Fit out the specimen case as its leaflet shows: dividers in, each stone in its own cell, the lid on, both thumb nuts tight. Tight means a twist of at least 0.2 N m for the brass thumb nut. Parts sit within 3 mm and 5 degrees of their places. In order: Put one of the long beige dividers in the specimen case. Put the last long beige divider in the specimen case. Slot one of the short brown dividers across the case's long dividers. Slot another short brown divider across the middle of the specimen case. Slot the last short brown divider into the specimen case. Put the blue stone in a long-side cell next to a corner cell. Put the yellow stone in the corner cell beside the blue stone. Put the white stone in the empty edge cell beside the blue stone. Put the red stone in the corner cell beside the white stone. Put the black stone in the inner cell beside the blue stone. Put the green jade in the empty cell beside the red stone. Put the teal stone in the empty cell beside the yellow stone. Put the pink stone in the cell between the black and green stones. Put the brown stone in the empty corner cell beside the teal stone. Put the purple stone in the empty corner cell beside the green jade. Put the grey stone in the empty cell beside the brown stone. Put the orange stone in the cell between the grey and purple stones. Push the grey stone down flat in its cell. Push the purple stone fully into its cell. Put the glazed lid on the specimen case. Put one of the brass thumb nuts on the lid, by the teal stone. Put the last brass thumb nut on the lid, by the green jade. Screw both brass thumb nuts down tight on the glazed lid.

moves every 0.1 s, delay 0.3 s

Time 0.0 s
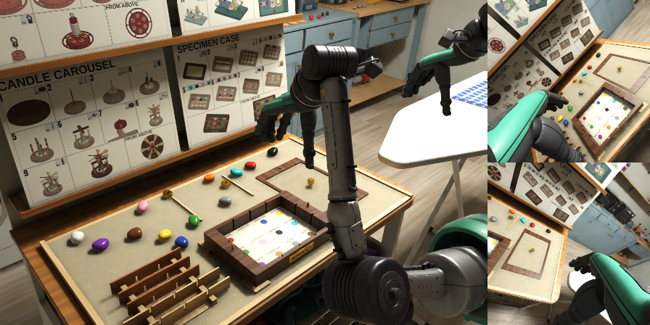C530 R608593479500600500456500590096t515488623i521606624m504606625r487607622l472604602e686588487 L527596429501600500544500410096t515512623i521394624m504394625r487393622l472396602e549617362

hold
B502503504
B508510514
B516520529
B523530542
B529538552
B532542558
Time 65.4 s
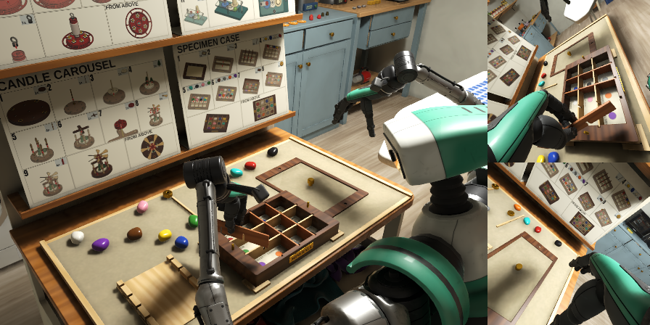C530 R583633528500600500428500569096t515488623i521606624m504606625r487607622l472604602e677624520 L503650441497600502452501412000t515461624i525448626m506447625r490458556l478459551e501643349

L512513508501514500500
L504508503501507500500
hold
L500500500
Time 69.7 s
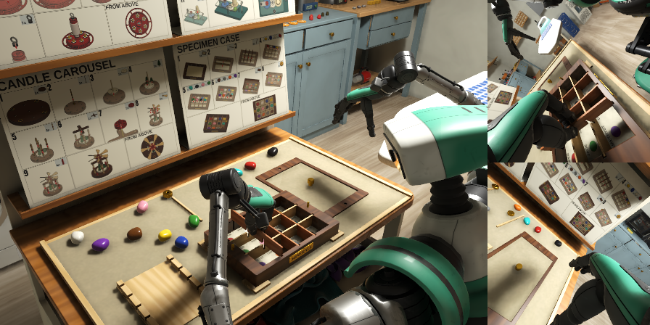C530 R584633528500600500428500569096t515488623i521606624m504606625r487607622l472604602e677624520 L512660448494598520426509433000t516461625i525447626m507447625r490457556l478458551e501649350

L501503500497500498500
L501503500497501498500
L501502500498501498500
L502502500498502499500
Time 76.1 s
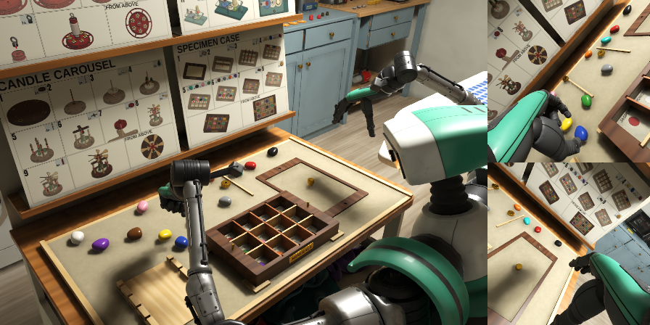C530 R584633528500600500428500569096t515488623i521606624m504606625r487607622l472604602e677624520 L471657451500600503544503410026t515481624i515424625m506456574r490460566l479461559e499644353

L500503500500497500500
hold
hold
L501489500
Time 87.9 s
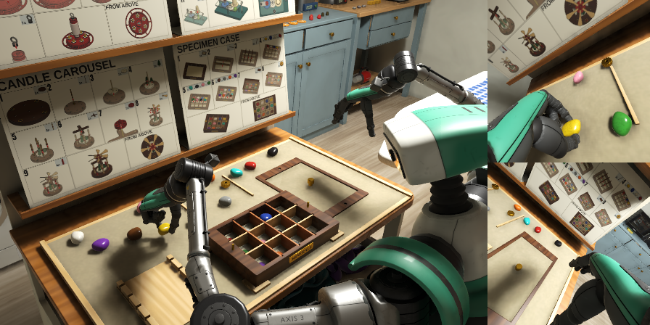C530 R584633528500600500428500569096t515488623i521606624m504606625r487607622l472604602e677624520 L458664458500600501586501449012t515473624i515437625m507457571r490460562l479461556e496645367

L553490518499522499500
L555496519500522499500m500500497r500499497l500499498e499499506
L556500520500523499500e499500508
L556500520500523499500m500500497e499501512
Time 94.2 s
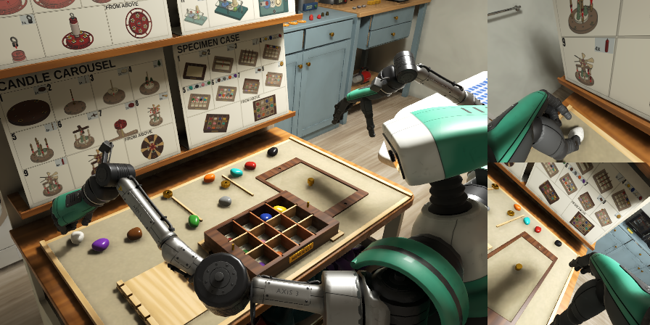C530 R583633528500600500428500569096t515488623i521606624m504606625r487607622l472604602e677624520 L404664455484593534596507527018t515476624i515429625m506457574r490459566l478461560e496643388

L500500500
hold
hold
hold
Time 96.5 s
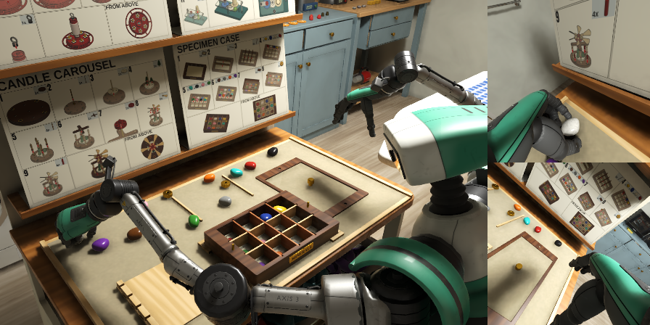C530 R584633528500600500428500569096t515488623i521606624m504606625r487607622l472604602e677624520 L404673455483592535596507528021t515479625i515431626m506457574r490459566l478461560e496648387

L499500500i500506500
L500497500t500496499i500503499
L500488500t500492498i501507497m500500498r500500499l501500498e499491501
L501477500t500491498i501509497m500500497r500500497
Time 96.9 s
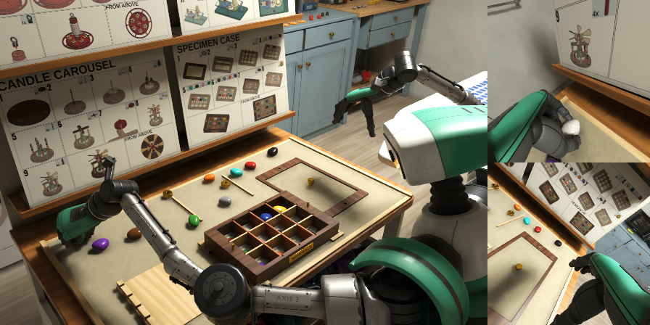C530 R584633528500600500428500569096t515488623i521606624m504606625r487607622l472604602e677624520 L404673455483592535596507528015t515475625i515435626m506457574r490459566l478461560e496648387

L506463500499501499500t500492498i501507498l501499497
L513457501498503499500t501495499i501505499m500500497r500500497
L527460503498504499500t501494499i501506499m500500497r500500497l501500497
L541472504498505498500t501495499m500500497l500500498
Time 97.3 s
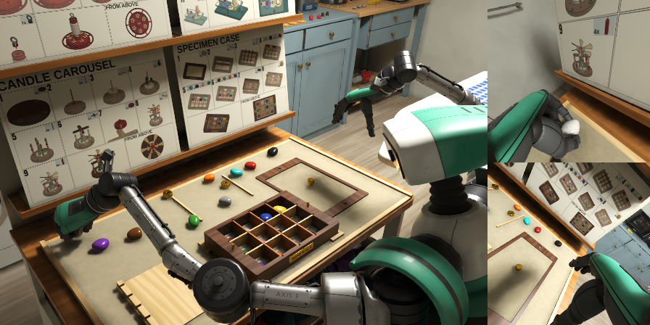C530 R583632528500600500428500569096t515488623i521606624m504606625r487607622l472604602e677624520 L404667455483592535596507528014t515475624i515435625m507456572r490460564l479461558e496645387

L550486504498505498500t501493499m500500497r500499498l500500498
L553495505497505498500t501492499i501508498m500500497r500499498l500499498e499505476
L555500506497505498500t501491498i501509497m500500497r500499498e500504479
L556500506497505497500t501490498i501510497m500500497r500499497l500499498e501504484
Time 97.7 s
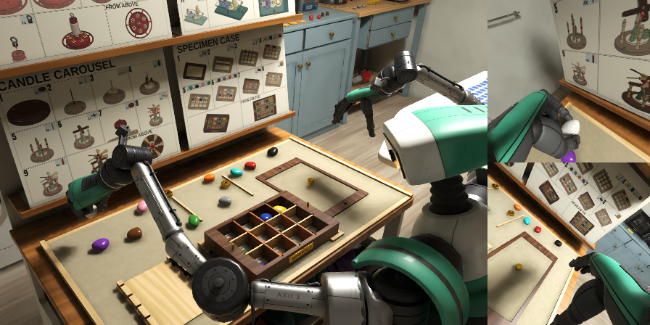C530 R584633528500600500428500569096t515488623i521606624m504606625r487607622l472604602e677624520 L420652457487593533598506521014t515475624i515435626m507456568r490459561l479460555e496643381

L556500506498505497500t501489497i501511497l500499498e501503488
L555500506498505497500t501488497m500499498r500499498
L555501507497505497500i502511497m500499498l500499499
L555500507497505498500r500499499l500499499
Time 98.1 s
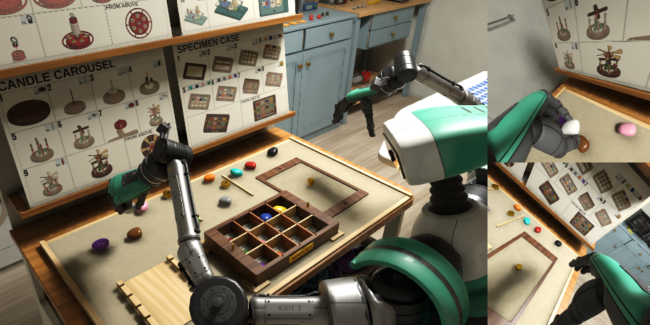C530 R584632528500600500428500569096t515488623i521606624m504606625r487607622l472604602e677624520 L443652458491595531599505514014t515474625i515436625m507456565r490458558l478459552e496644373

L556500507498505498500
L556500506498505497500
L556501506497505497500e499493506
L555500507497505498500e499482505
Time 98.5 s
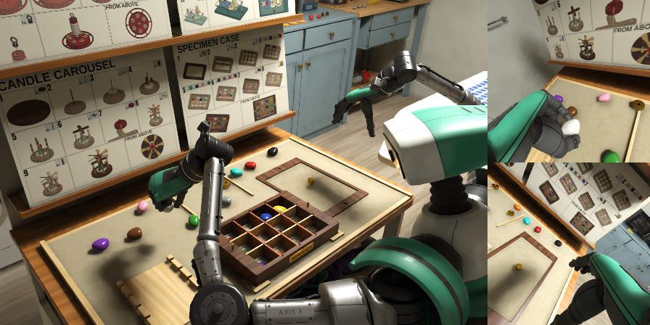C530 R584633528500600500428500569096t515488623i521606624m504606625r487607622l472604602e677624520 L465652460494596528600504508014t515474624i515435625m507455563r490457556l478458551e496645373

L555500507497505498500e499476505
L555501506498505497500e500475507
L552506506498504497500e501475508
L546511506498504498500e502475508
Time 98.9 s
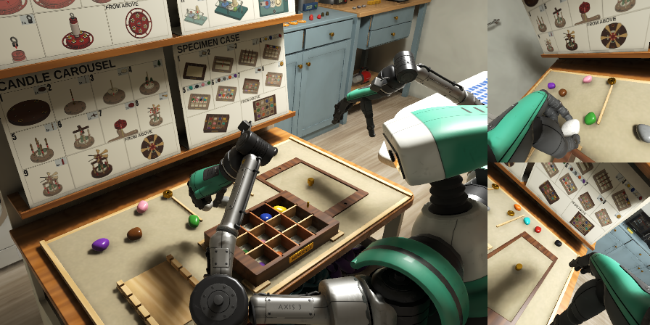C530 R583632528500600500428500569096t515488623i521606624m504606625r487607622l472604602e677624520 L488652462498597525600502501014t515474624i515435625m507455563r490457556l478458551e495640375

L532515504498503498500e502481504
L517517502498503498500e501490500
L506510501e501495499
L502505500t501491498i501510497
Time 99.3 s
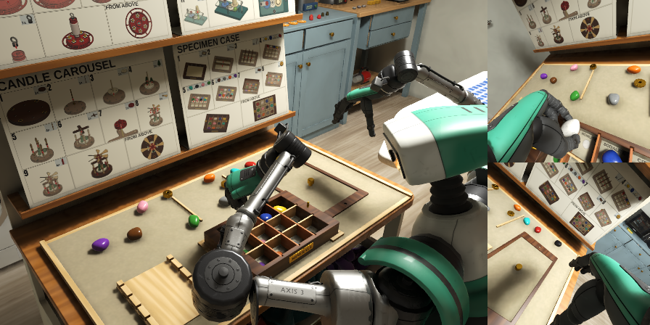C530 R584633528500600500428500569096t515488623i521606624m504606625r487607622l472604602e677624520 L507656464502597522600499495014t515474624i515435625m507455563r490457556l478458551e496631377

Lt501495499i501507498
Lt501496499i501506498m500500502r500500501l501501501
L500500499i501505499r500501502l501501502
L499505498t500494499m500501503
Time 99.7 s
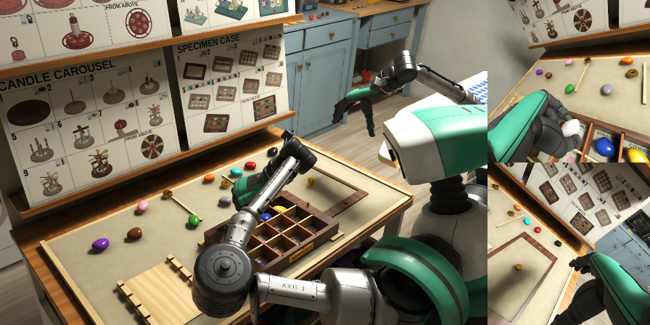C530 R584632528500600500428500569096t515488623i521606624m504606625r487607622l472604602e677624520 L509659464503598521600498494014t515474624i515435625m507455563r490457556l478458551e496629377

L499511498i500505499r500501502
L499515498
L499515499
L500512500
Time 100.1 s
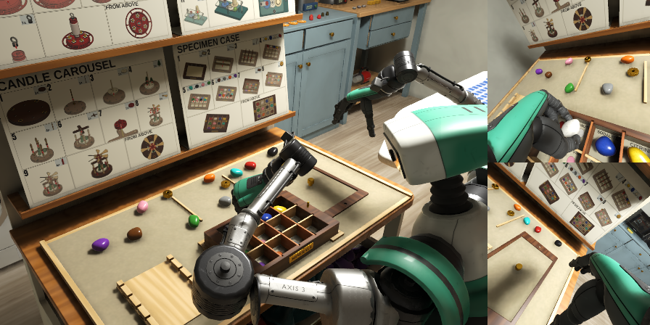C530 R584633528500600500428500569096t515488623i521606624m504606625r487607622l472604602e677624520 L508661463503598521600498494014t515475624i515435625m507456566r490458558l479459553e496631376

L500509500
L500505500
hold
hold
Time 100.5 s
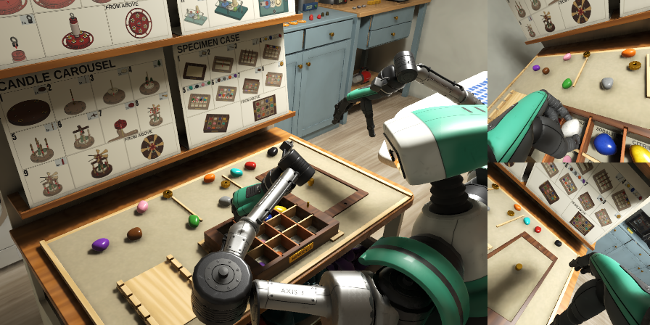C530 R584633528500600500428500569096t515488623i521606624m504606625r487607622l472604602e677624520 L508667463503598521600498494014t515475624i515435625m507456566r490459559l479459553e496633376

hold
Rm500499500
Ri498500500m500485500r500492501l500498501
Ri496500500m500453485r500462496l502480507
Ri495500500m501445465r502437471l505448498
Rm502457453r502446450l507438471
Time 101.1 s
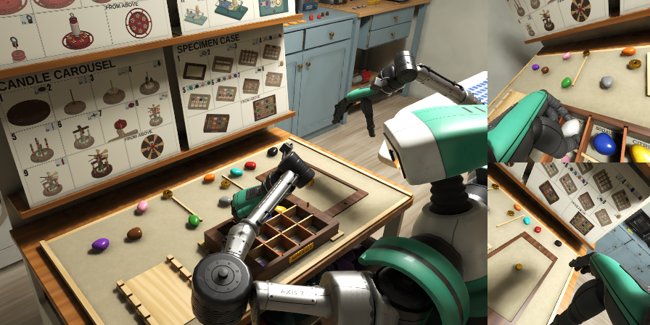C530 R584633528500600500428500569096t515488623i521606624m504603625r487605622l472604602e677624520 L508667463503598521600498494014t515475624i515435625m507456566r490459559l479459553e496633375

Ri498500500m502482464r502473451l505458452
Rr501495472
Rm501499494l501500484
Rl501500498
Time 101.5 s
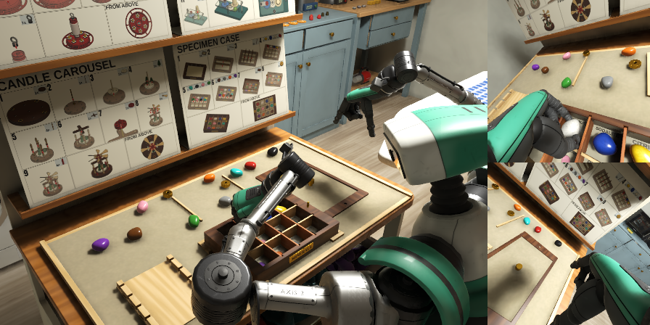C530 R584633528500600500428500569071t515488623i516604624m506545580r489540576l479538579e677624520 L508667463503598521600498494014t515475624i515435625m507456566r490459559l479459553e496633376

R495501500t500505501i500495501r500500499l500500497 Lt500497499i500503499
R486503502500501500500t500511501i500489501 Lt500501500i500501500
R474507504t500512501i500489501 L500498500i500499500
R462511506t500513500i500488500 Lt500502500i500498500
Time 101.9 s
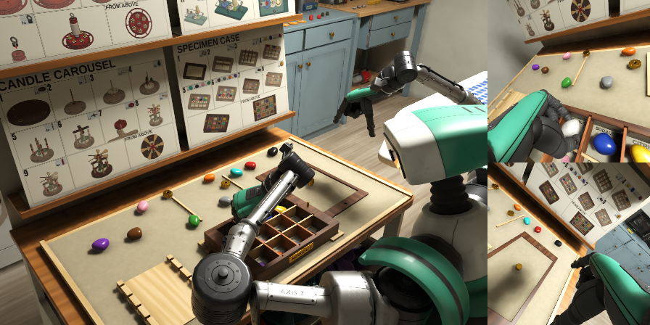C530 R583633528500600500428500569070t515489623i516604624m507544574r490540567l479538562e676624520 L508667463503598521600498494014t515475624i515435625m507456566r490459559l479459553e496633376

R455513507t500512500i500487500 L500497499t500502500i500497500
R451514508i500494500e461490506 L500497499t500504500i500494500m500500502r500500502l500501501
R450514508501501500500t500513500i500487500m500500499r500500498e459490504 L500491499t500502500m500499503r500501503l500501503
R449513508t500502500i500497500m499500500r500500499e457491502 L500483500m500499504r500502503l500501504
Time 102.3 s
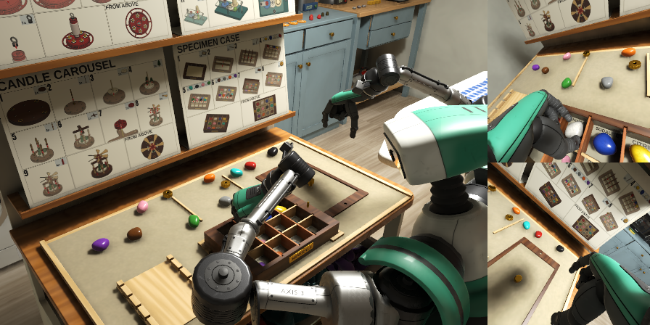C530 R569637531500600500429500570046t515505624i516588625m507544574r490540567l478539559e665621523 L508667463503598521600498494018t515477624i515433625m507456566r490459559l479459553e496633376

R449513507t500506500i500493500 L499470498500503501500m500500505r500501503l500501504
R450514507t500499500i500502500r500500501 L496460495498508501500m499501504e503483493
R450515508 L487459488496511502500m499501503r500500502
R449514509501501500500t500499500m501500500 L476466478496513502500r500500502l501500501
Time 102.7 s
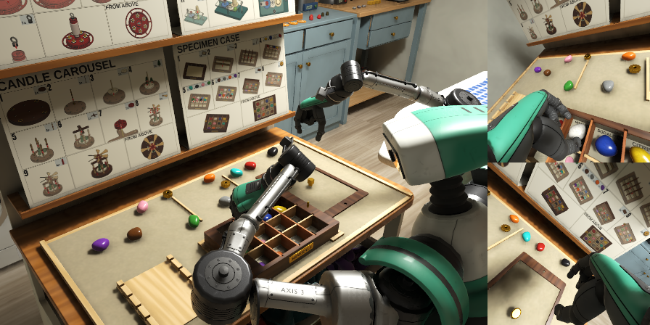C530 R548642535501600500429501571034t515513624i516580625m506544574r490540565l478539559e647617525 L508660463503598521600499492022t515479624i515428625m507456570r490460563l478460557e496630376

R449515508 L467476469496514502500m500500501l501500501
R449516507e453501486 L462483464496514502500m500500501r500500502
R454520507 L462487464496513502500l500500501
R462526506501501501500 L462487464496513502500
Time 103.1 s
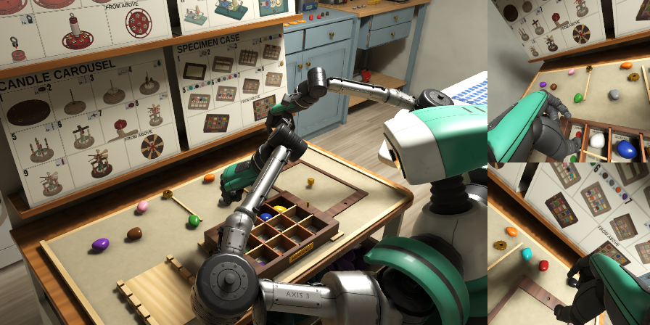C530 R527649539502600500430501571034t515513624i516581625m506544574r490540566l478539559e628618523 L499646455504599516597500475022t515479624i515428625m506457573r490460565l479461559e497628365

R473529505 L462488464496514502500
R485525503 L461488464496514502500
R495516501 L461488464496514502500
L462487464496513502500
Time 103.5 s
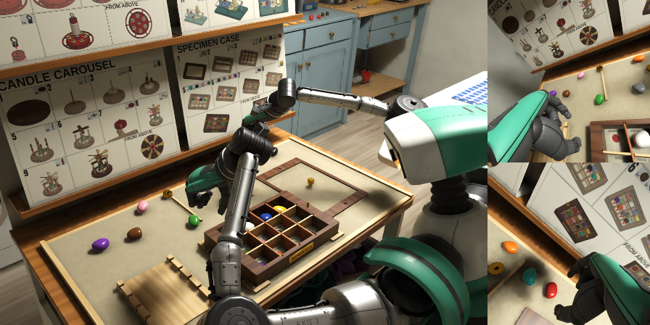C530 R511659542502600501430501572034t515513624i516581625m507544574r490540566l478539559e613622518 L482641440503599510590501456022t515479624i515427626m506457574r490460566l479461560e501631348

L463487465496513502500
R500499500500500500500 L465489467496513502500
L470491472497511502500
L478493479498508502500
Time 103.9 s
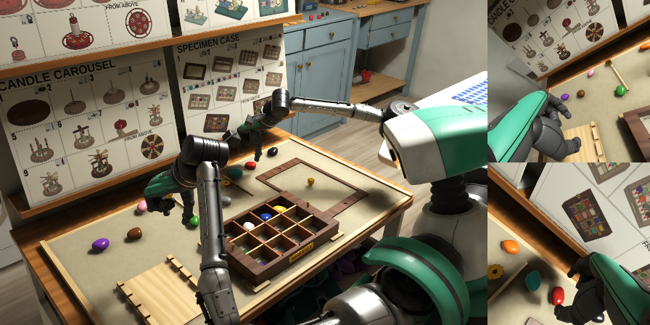C530 R510663542502600501430500572034t515513624i516581625m507544574r490540566l478539559e612624518 L466636426502600504580501440022t515479624i515427626m506457574r490460566l479461560e505633341

L487495487499505501500
L495498495499502501500
L499499499
hold
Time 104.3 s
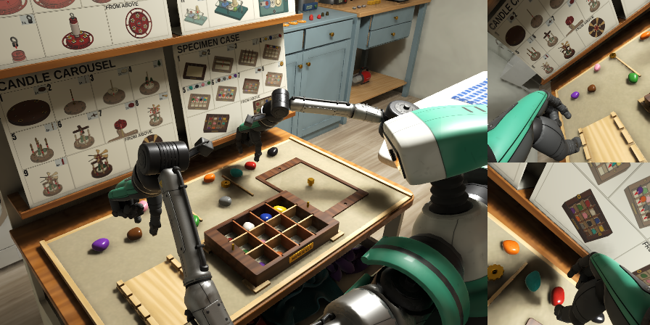C530 R510663542502600501430500572034t515513624i516581625m507544574r490540566l478539559e612624518 L455633417500600501572500430022t515479624i515427626m506457574r490460566l479461560e506633339

hold
R502505501
R503511501
R502517501
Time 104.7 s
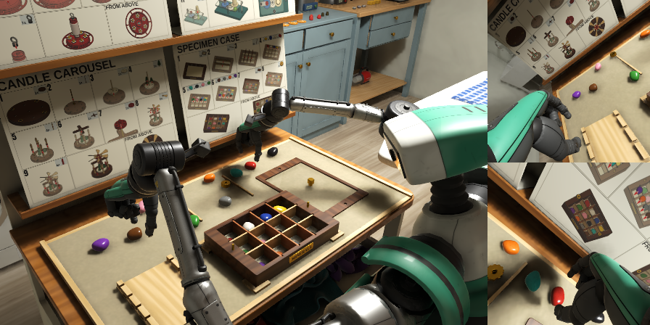C530 R510663543502600501430500572034t515513624i516581625m507544574r490540566l478539559e612624518 L455632417500600500572500430022t515479624i515427626m506457574r490460566l479461560e506633339

R501519500
R501517500
R500511500
R500505500
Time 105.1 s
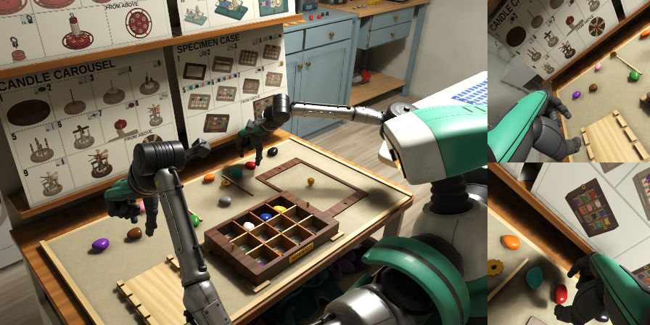C530 R511669543502600501430500572034t515513624i516581625m507544574r490540566l478539559e613626519 L455632417500600500572500430022t515479624i515427626m506457574r490460566l479461560e506633340

hold
hold
hold
Rt500505500i500495500
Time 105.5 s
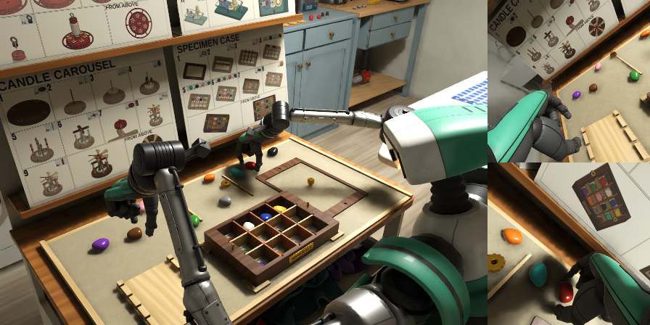C530 R511672543502600501430500572034t515513624i516581625m507544574r490540566l478539559e613628519 L455632417500600500572500430022t515479624i515427626m506457574r490460566l479461560e506633340

R500501500
Rt500505500
Rt500504500i500495500
Rt500504500
Rt500504500i500496500
Rt500504500i500496500
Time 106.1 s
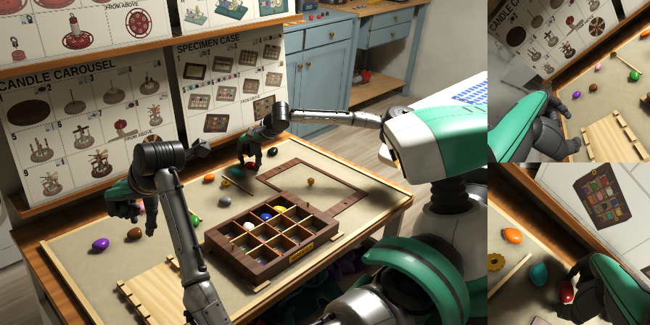C530 R511673543502600501430500572027t515518624i516576625m507544574r490540566l478539559e613628519 L455632417500600500572500430022t515479624i515427626m506457574r490460566l479461560e506633340

R501499500t500504500i500496500
R501498500t500501500i500499500
R501495500t500505499i500495499m500500499r500500499
R500486500t500509498i500491498m500500497r500500497l501501497e500491498
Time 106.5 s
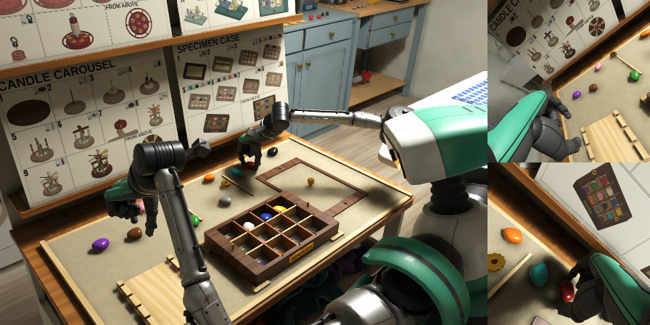C530 R511673543502600501430500572021t515521625i516572626m507544574r490540566l478539559e613628519 L455632417500600500572500430022t515479624i515427626m506457574r490460566l479461560e506633340

R500475498501499500500t500510498i501491498 Le500499498
R499463491501495500500t500510498i501491498m500500497r500500497
R498455482500491500500t501507499i501493499m500500497r500500497l501501498
R497465468499489500500t500496502i499505502m499500503r500500503l500499503
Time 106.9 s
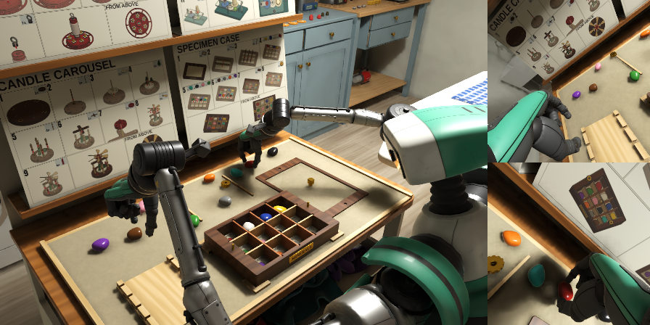C530 R511669543502600501430500572013t515527624i516566624m507544572r490540564l479539558e613627519 L455633417500600500572500430022t515479624i515427626m506457574r490460566l479461560e506633340

R496482473500493500500t500498502i499503502
Rt499499502i499501502m500500504
Rt500504500l500500501
Rt499506500i500495500
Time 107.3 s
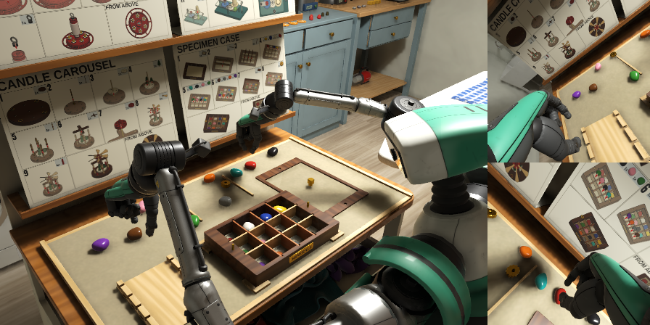C530 R509654533501600502422500562009t516530624i516565625m506543573r490540565l479539558e612620517 L455632417500600500572500430022t515479624i515427626m506457574r490460566l479461560e506633339

Rt500506500i501494500
Ri501494500
Rt500505500i500494500
Rt500505500i500494500
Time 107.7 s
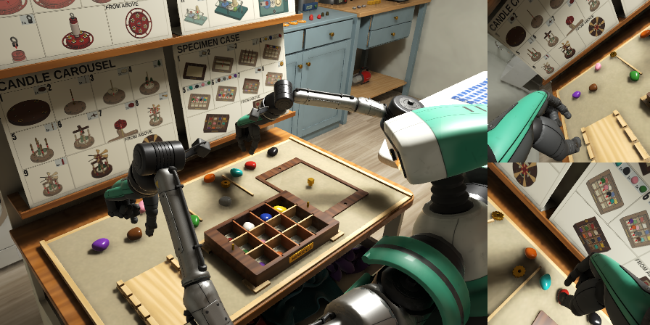C530 R509654533502600502422500562002t515534624i516561626m507544574r490540566l478539559e612620517 L455632417500600500572500430022t515479624i515427626m506457574r490460566l479461560e506633339

R501499503t500496500i499504500
R502498511t500488500i499511499
R503501519500501500500t500483499i499517499
R504512524500502500500t500481500i499519500
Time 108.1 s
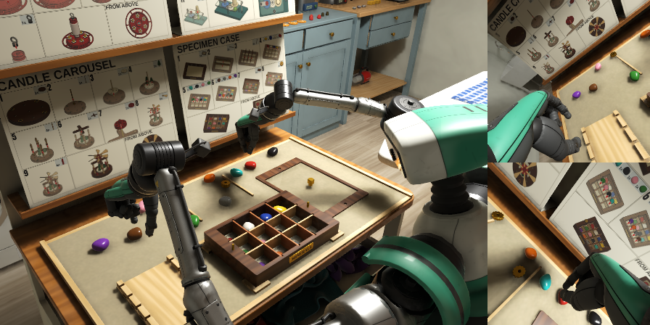C530 R509654533502600502422500562000t515540625i516554626m507544574r490540566l478539559e612620517 L455632417500600500572500430022t515479624i515427626m506457574r490460566l479461560e506633339

R504522523500503500500t500483500i500517500
R502524515t500489500
R501519506i500505500
R501509500
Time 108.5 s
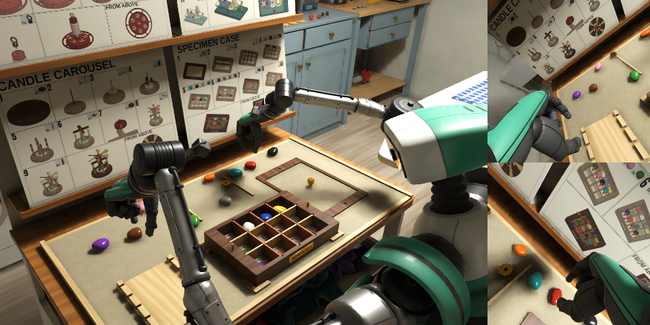C530 R511658542502600502423500564026t515519625i515576626m507544574r490540566l478539559e613623518 L455632417500600500572500430022t515479624i515427626m506457574r490460566l479461560e506633339

hold
hold
hold
R500505501499501501500
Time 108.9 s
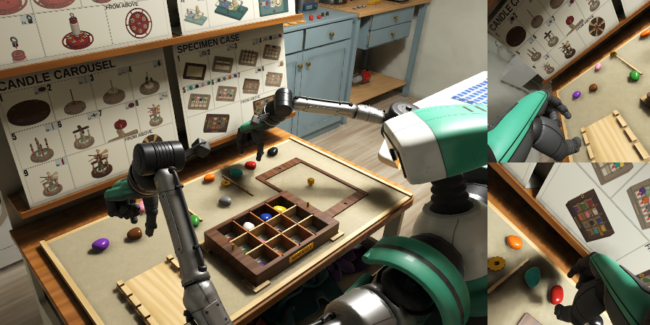C530 R511663543502600502424500565033t515513624i515581626m507544574r490540566l478539559e614625519 L455632417500600500572500430022t515479624i515427626m506457574r490460566l479461560e506633339

R501511501
R501518501
R501519500e502505502
R500517500e501503501
R500510500
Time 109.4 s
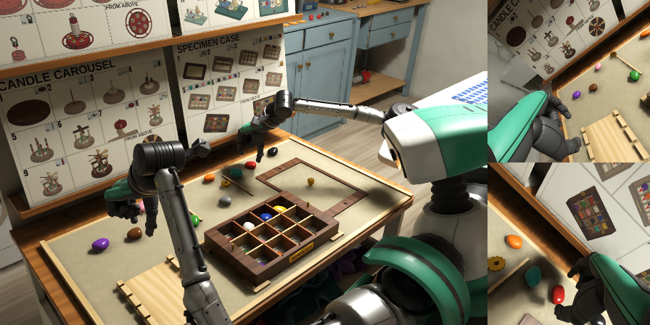C530 R511666544501600501424500565033t515513624i515581626m507544574r490540566l478539559e615627520 L455633417500600500572500430022t515479624i515427626m506457574r490460566l479461560e506633339

R500506499
hold
hold
hold
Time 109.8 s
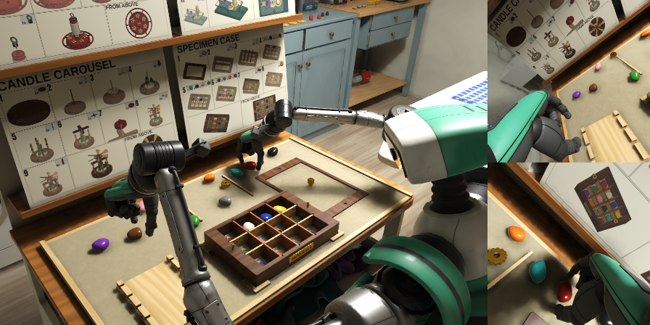C530 R511673544501600501424500565033t515513624i515581626m507544574r490540566l478539559e615628520 L455632417500600500572500430022t515479624i515427626m506457574r490460566l479461560e506632339

hold
hold
R501498501
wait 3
R500500499t500504500i500497500
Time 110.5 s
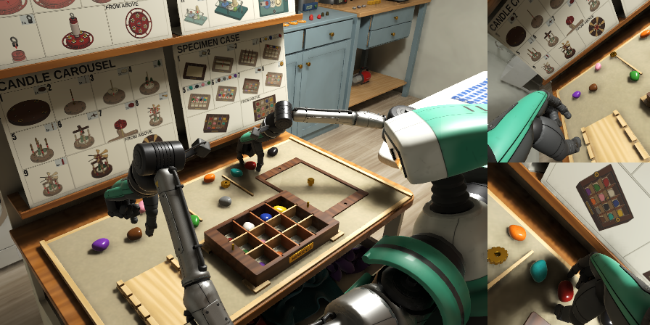C530 R511673544501600501424500565033t515513624i515581626m507544574r490540566l478539559e615628520 L455632417500600500572500430022t515479624i515427626m506457574r490460566l479461560e506632339

R500501499t500507500i500495500
Rt500506500i500495500
Rt500504500i500494500
Rt500504500i500494500
Ri500494500
Rt500499500i500497500
